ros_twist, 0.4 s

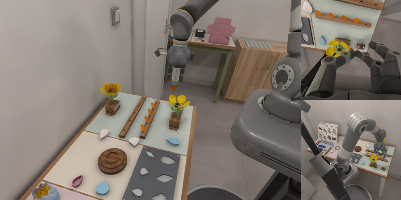R 474 -69 203, 1 0 -100, 47 -88 0, 0, tips 0 1 170, 30 60 178, 0 20 176, -30 60 178. Camera 138 591 602, 48 -67 -57, -80 -60 5

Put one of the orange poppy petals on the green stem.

twist: {linear: {x: -0.101, y: 0.027, z: 0.006}, angular: {x: -0.02, y: 0.00, z: -1.79}}
gripper: {position: 0.000}
thumb: {thumb_x: 0.000, thumb_y: 0.000, thumb_z: 0.000}
index: {index_x: 0.000, index_y: 0.000, index_z: 0.000}
middle: {middle_x: 0.000, middle_y: 0.000, middle_z: 0.000}
ring: {ring_x: 0.000, ring_y: 0.000, ring_z: 0.000}
